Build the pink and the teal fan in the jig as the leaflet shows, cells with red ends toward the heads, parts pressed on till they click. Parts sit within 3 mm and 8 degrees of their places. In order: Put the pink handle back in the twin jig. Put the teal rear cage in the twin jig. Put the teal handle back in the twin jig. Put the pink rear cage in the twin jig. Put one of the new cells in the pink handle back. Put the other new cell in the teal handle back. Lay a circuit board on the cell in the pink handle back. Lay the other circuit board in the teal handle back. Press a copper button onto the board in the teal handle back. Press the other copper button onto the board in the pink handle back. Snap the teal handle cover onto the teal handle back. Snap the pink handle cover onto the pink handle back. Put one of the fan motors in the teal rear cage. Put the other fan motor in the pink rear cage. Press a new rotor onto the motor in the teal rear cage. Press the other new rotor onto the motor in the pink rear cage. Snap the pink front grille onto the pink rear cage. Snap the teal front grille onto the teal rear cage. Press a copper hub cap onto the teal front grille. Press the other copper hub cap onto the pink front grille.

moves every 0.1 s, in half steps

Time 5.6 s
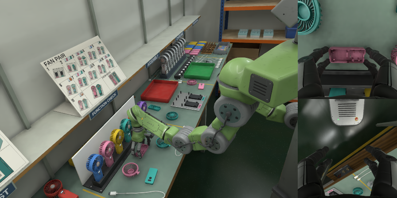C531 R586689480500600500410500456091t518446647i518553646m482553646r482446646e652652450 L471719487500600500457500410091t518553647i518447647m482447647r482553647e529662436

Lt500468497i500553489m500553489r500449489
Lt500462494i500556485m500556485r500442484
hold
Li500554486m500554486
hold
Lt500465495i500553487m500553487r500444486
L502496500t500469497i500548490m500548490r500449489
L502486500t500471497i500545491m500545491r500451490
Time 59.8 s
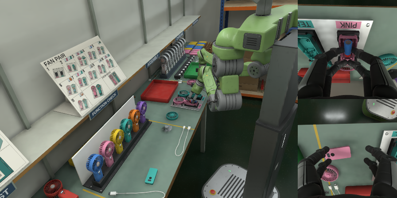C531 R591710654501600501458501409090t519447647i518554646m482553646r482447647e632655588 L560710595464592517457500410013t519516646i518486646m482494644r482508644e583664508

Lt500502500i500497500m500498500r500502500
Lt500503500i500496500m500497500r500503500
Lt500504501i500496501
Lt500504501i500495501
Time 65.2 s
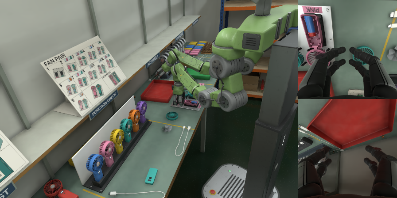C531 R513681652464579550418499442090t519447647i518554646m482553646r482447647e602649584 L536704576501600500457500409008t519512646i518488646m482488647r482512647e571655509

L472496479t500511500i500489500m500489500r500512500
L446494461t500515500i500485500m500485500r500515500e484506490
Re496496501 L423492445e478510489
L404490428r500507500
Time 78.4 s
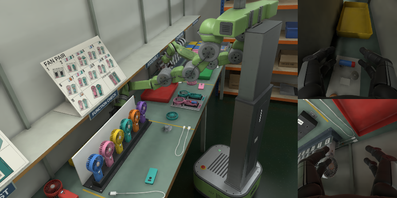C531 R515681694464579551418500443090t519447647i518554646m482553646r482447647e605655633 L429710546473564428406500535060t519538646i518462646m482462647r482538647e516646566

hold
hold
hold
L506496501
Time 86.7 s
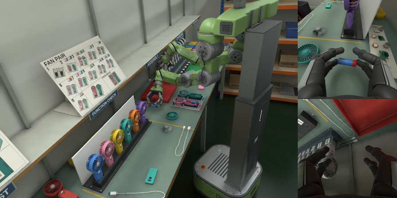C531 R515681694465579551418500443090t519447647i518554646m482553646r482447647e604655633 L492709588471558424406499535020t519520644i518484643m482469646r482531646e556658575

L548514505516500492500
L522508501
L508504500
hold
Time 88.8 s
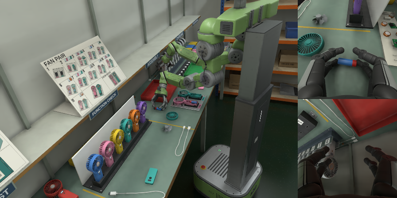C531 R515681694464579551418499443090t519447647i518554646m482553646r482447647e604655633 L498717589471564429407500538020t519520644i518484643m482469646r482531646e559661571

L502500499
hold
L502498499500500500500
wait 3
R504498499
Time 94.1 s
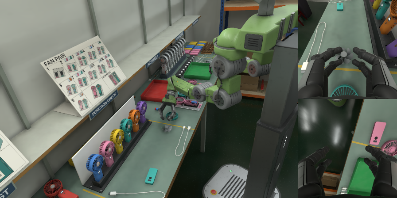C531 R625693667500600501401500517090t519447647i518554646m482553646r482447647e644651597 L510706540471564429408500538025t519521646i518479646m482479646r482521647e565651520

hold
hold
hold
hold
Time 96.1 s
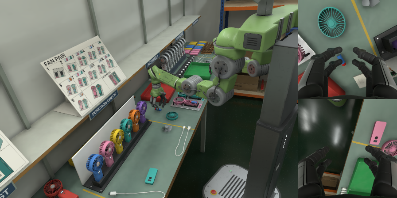C531 R625694668500600500401500517090t519447647i518554646m482553646r482447647e644651596 L499706579499600499421498439026t519521646i518479646m482479646r482521647e551641522

L482508584550428542500
L486516571538440540500
L491524547524462528500
L495526523512480517500
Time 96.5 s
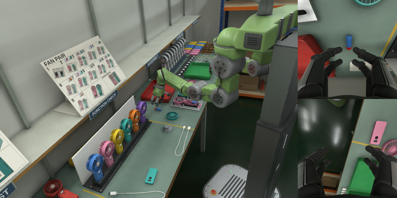C531 R625694668500600500401500517090t519447647i518554646m482553646r482447647e644651596 L496709592473595517448500415026t519521646i518479646m482479646r482521647e558649520

L499520506
hold
hold
hold
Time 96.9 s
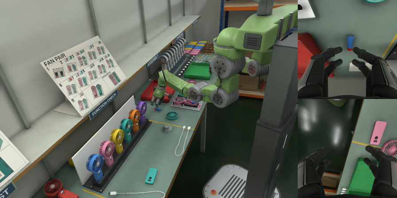C531 R625694668500600500401500517090t519447647i518554646m482553646r482447647e644651596 L496711593471594517450500414026t519521646i518479646m482479646r482521647e559651519

L498512491501500502500
L493526488501498502500
L494536488
L496532493
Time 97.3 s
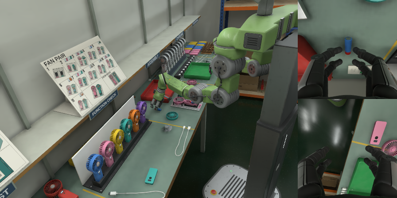C531 R625694668500600500401500517090t519447647i518554646m482553646r482447647e644651596 L495716591470594517450500413026t519521646i518479646m482479646r482521647e560653518

L499520496
L500506498
hold
Lt500498500i500502500m500502500r500497500
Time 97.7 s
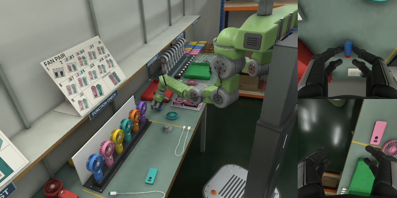C531 R625694668500600500401500517090t519447647i518554646m482553646r482447647e644651596 L495718591470594517450500413025t519521646i518479646m482479646r482521647e560654518

Lt500495500i500504500m500505500r500495500
Lr500495500
Lt500495500i500504500m500505500r500495500
Lt500495500i500504500m500505500r500495500
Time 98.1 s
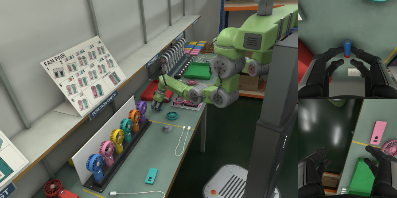C531 R625694668500600500401500517090t519447647i518554646m482553646r482447647e644651596 L495718591470594517450500413016t519515647i518483646m482485646r482516647e560654518

Lt500495500i500504500m500505500r500495500
Lt500501500i500499500m500505500r500495500
Lt500497498i500505498m500504498r500496498
Lt500493497i500511496m500507496r500492496
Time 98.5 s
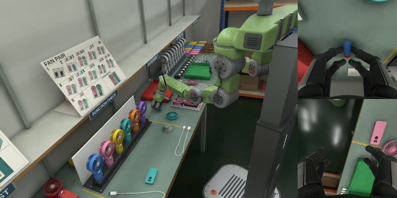C531 R625694668500600500401500517090t519447647i518554646m482553646r482447647e644651596 L495718591470594517450500413015t519514646i518484646m482490646r482510646e560654518

Lt500491497i500512496m500508496r500491496
Li500512496r500493497
hold
hold
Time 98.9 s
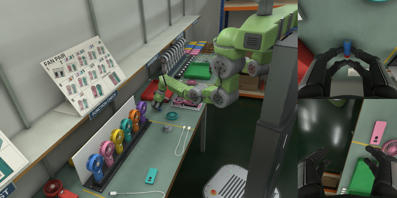C531 R625694668500600500401500517090t519447647i518554646m482553646r482447647e644651596 L495718591470594517450500413013t519514647i518485646m482493644r482506644e560654518

L500482498t500492497
L502462499
L510432502e504488501
L523416505
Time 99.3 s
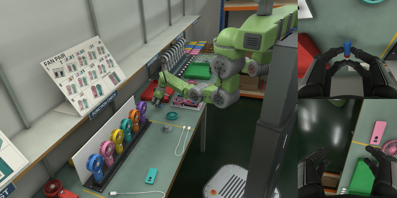C531 R625694668500600500401500517090t519447647i518554646m482553646r482447647e644651596 L496709592469594518450500413013t519514647i518485646m482493644r482506644e560652518

L550416514
L577436524500498500500
L605464535500496500500
L622486541
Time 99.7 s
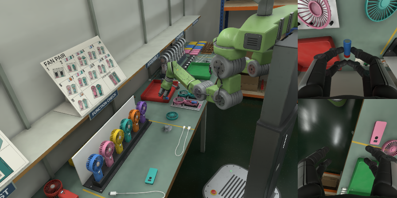C531 R625694668500600500401500517090t519447647i518554646m482553646r482447647e644651596 L513698598469593517452500412013t519514647i518485646m482493644r482506644e566649518

L634500544499496498500
L633504546
L631506545500496498500
L632506543500496498500
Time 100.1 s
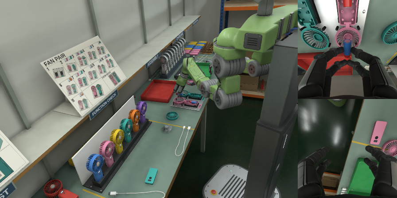C531 R625694668500600500401500517090t519447647i518554646m482553646r482447647e644651596 L540699607469594516454500411013t519514647i518485646m482493644r482506644e575648521

L632506543500496498500
L630506543
L620514540500498498500
L601520534500498498500
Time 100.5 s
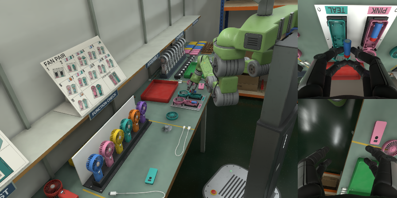C531 R625694668500600500401500517090t519447647i518554646m482553646r482447647e644651596 L565701616468594515456499410013t519514647i518485646m482493644r482506644e584646528

L567526522500498498500
L535526508
L512518501
hold
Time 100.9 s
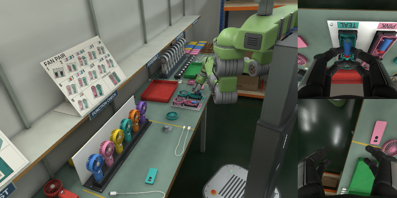C531 R625694668500600500401500517090t519447647i518554646m482553646r482447647e644651596 L572706618469594514457500410013t519514647i518485646m482493644r482506644e587646532

hold
hold
hold
hold
L499506496504500509500
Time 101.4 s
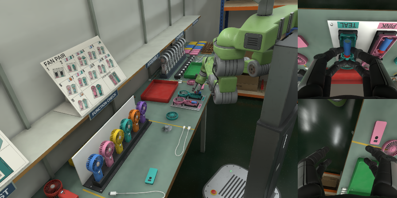C531 R625694668500600500401500517090t519447647i518554646m482553646r482447647e644651596 L572706619469594515457500410013t519514647i518485646m482493644r482506644e587646532

L499514496508500516500
L499518496508500516500
L499516498507500512500
L501512496
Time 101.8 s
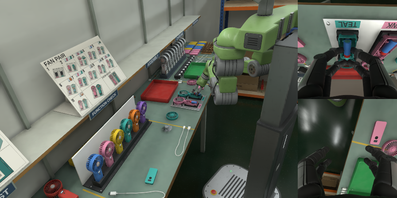C531 R625694668500600500401500517090t519447647i518554646m482553646r482447647e644651596 L572710618459589520457500410013t519514647i518485646m482493644r482506644e589649529

L501508496
hold
L501502496t500494498i500509497m500503499r500497499
Lt500498499i500503499m500501499r500499499
Lt500501500i500499500m500499500r500501500
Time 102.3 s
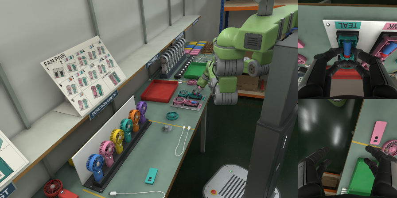C531 R625694668500600500401500517090t519447647i518554646m482553646r482447647e644651596 L572710619459589520457500410013t519514647i518485646m482493644r482507644e589650529

Li500498500r500501500
Lt500502500i500497500m500498500r500502500
Lt500503500i500496500m500497500r500503500
Lt500505500i500495501m500497500r500503500
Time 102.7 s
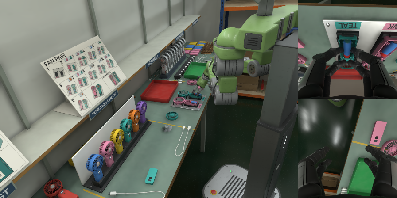C531 R625694668500600500401500517090t519447647i518554646m482553646r482447647e644651596 L572710619459589520457500410015t519515646i518484645m482491644r482509644e589650529

Li500495501m500497500
Lt500506501i500494501
Li500493502r500501500
L501498496t500507502
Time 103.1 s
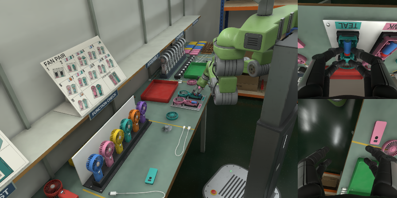C531 R625694668500600500401500517090t519447647i518554646m482553646r482447647e644651596 L572710619459589520457500410017t518516645i518483645m482488644r482511644e589650529

L499488496i500492502
L499480498t500507502i500492502
L498482500i500496501m500499500r500501500
Lt500498500i500503500m500496501r500505501
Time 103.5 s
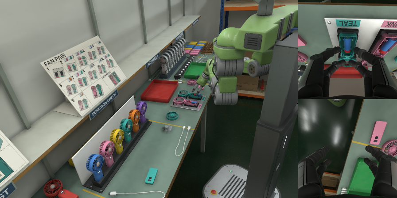C531 R625694668500600500401500517090t519447647i518554646m482553646r482447647e644651596 L572707619459589520457500410031t519523647i518476647m482488644r482511644e589649529

Li500506499m500495502r500506502
Lt500496499i500504499m500498502r500502502
Lt500494500i500506500m500501502r500499502
Lt500494500i500505500r500497501
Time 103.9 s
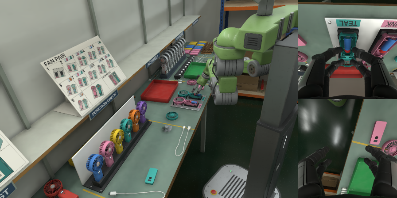C531 R625694668500600500401500517090t519447647i518554646m482553646r482447647e644651596 L572707619459589520457500410019t519517647i518482647m482485646r482515647e589649529

Lt500495500m500504500r500496500
Lt500494500i500505500m500505500r500495500
Lt500494500i500505500m500505500r500495500
Lt500495500i500505500m500505500r500495500
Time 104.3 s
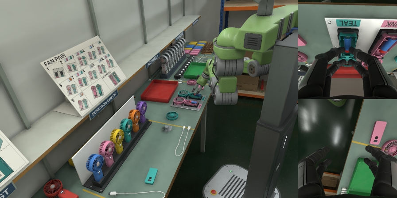C531 R625694668500600500401500517090t519447647i518554646m482553646r482447647e644651596 L572707619459589520457500410006t519510647i518488647m482490647r482510647e589649529

Lt500494500i500505500m500505500r500495500
L499500496t500495500i500505500m500505500r500495500
L499510496i500505500
L499518496t500499499m500501499r500498499
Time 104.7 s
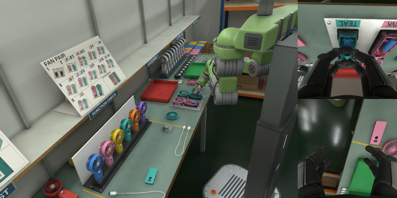C531 R625694668500600500401500517090t519447647i518554646m482553646r482447647e644651596 L572708619459589520457500410000t518505647i518491647m482493647r482507648e589649529

L499516496t500495498i500507497m500507497r500492497
L499514496t500492496i500511495m500510495r500489495
hold
hold
L499506498t501493497i500510495m500508496r500492496
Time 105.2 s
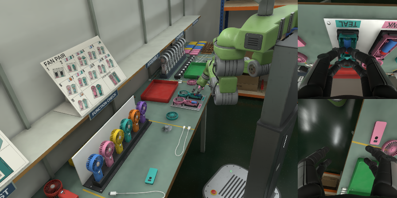C531 R625694668500600500401500517090t519447647i518554646m482553646r482447647e644651596 L572708619459589520457501410000t518506647i518490648m482494647r482505647e589649529

L500498498t501498499i500505497m500503498r500498498
L499490498t500504499i500500498m500497499r500504499
L493484496499500498500t500503500i500501499m500498500r500503500
L471480491493502486500t500509500i500494500m500493500r500508500
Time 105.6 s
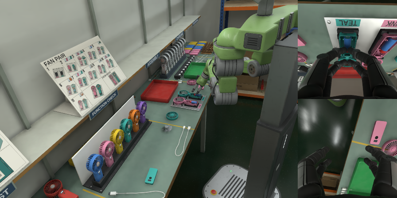C531 R625694668500600500401500517090t519447647i518554646m482553646r482447647e644651596 L571707619460589519457500410001t518508646i518491646m482492646r482508646e589648529

L444482485486504472500t500511501i500490501m500489501r500512501
L408482480480506461500t500510500
L380486476478510456500r500507500
L362488474479516460500i500497500m500497500
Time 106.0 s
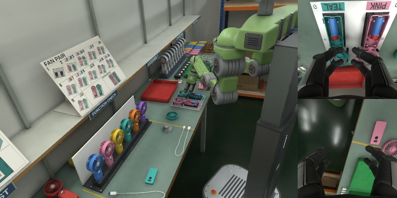C531 R625694668500600500401500517090t519447647i518554646m482553646r482447647e644651596 L555704615483598509453500412021t518519647i518482647m482482647r482519647e577643533

L359494469483520469500
L362498468491522486500
L364502466499522498500
L365506464504520507500
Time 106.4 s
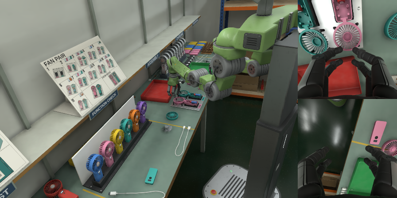C531 R625694668500600500401500517090t519447647i518554646m482553646r482447647e644651596 L527704609498600502440501420023t518520646i518481647m482481647r482519647e560638537

L366508467511516515500
L366510467515512522500
L364512466521504525500
L366512467522494528500
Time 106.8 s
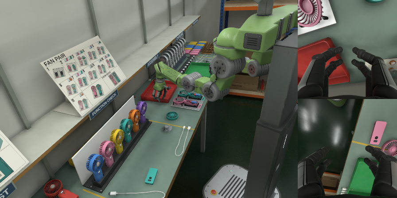C531 R625694668500600500401500517090t519447647i518554646m482553646r482447647e644651596 L498706603487598512433501425023t518520646i518481647m482481647r482520647e551642532

L368510467524484530500
L368508469523476532500
L368508469521472532500
L377504471518474529500
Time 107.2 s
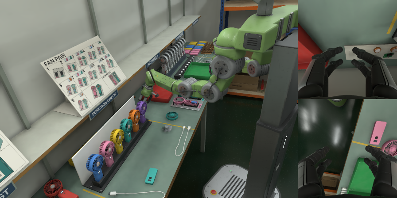C531 R625694668500600500401500517090t519447647i518554646m482553646r482447647e644651596 L470708597466591523445500417023t518520646i518481647m482481647r482520647e545647527

L391504474515482524500
L421502479510494517500
L450500484506502510500
L477498493503504505500
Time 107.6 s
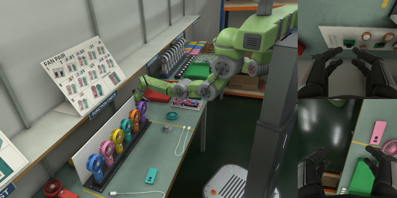C531 R625694668500600500401500517090t519447647i518554646m482553646r482447647e644651596 L452709593455585527450501413023t518520646i518481647m482481647r482520647e539647525

hold
hold
L504498499500500502500
L502498499
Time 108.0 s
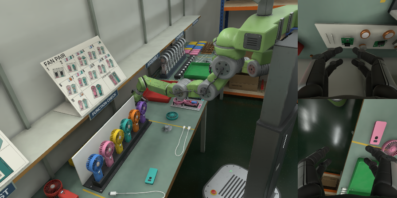C531 R625694668500600500401500517090t519447647i518554646m482553646r482447647e644651596 L451709593454585527449500414023t518520646i518481647m482481647r482520647e538647525

hold
hold
L502508499
L502520499500498498500
L502526499
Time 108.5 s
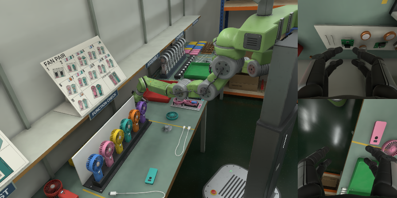C531 R625694668500600500401500517090t519447647i518554646m482553646r482447647e644651596 L452711593454585527449500414023t518520646i518481647m482481647r482520647e538647525

L502524499
L502514499
hold
hold
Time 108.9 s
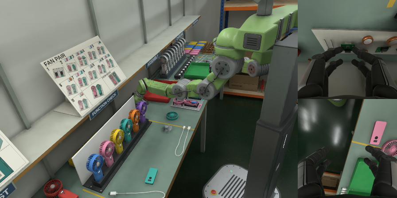C531 R625694668500600500401500517090t519447647i518554646m482553646r482447647e644651596 L452714593455585527450500414023t518520646i518481647m482481647r482520647e538648526

Lt500495500i500505500m500505500r500495500
hold
Li500505500m500505500r500495500
Lt500501500i500501500m500505500r500495500
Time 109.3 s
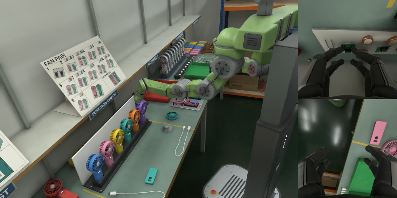C531 R625694668500600500401500517090t519447647i518554646m482553646r482447647e644651596 L452714593455585527450500414017t518517647i518483647m482485647r482515647e538648526

Lm500505500r500495500
Lm500505500r500495500
Lm500505500r500495500
Lm500505500r500495500
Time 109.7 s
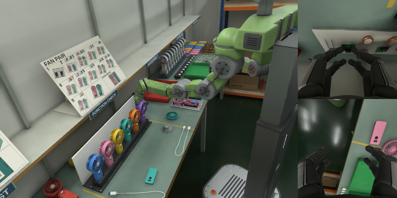C531 R625694668500600500401500517090t519447647i518554646m482553646r482447647e644651596 L452714593455585527450501414018t518517647i518484647m482490647r482510647e538648526

L501500496m500505500r500495500
Lt500498500i500504499m500503499r500498499
Lt500494498i500509497m500507496r500493496
Li500508498m500506497r500494497
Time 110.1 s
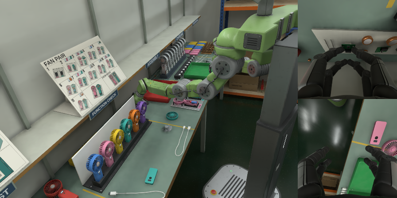C531 R625694668500600500401500517090t519447647i518554646m482553646r482447647e644651596 L452714593455585527450501414017t518517647i518484647m482494646r482507646e538648526

Lr500495498
Li500509497r500495498
Lt500494498i500510496m500507497r500493497
Lt500493497i500512495m500508496r500492496
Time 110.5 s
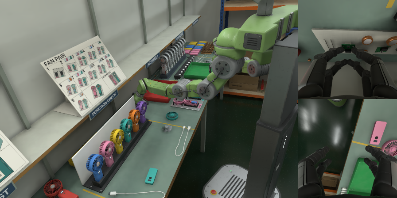C531 R625694668500600500401500517090t519447647i518554646m482553646r482447647e644651596 L452714593455585527450501414017t518517647i518484647m482494646r482506646e538648526

Lt500492497i500513495m500509496r500490496
L500492498t500490497i500515495m500511495r500489495
L502478499t500489496i500515494m500512494r500488494
L515462499t500491497i500513495m500510496r500490496
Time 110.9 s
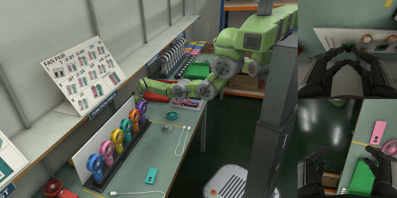C531 R625694668500600500401500517090t519447647i518554646m482553646r482447647e644651596 L452712593455585527450501413017t518517647i518484647m482494646r482506646e538648525

L541458501t500494498i500509497m500506498r500495498
L573464503500498500500m500505498
L604472504500496500500t500493498i500510496m500507497r500494497e569536479
L624480504t500492497i500511496m500508496r500492496e578542473
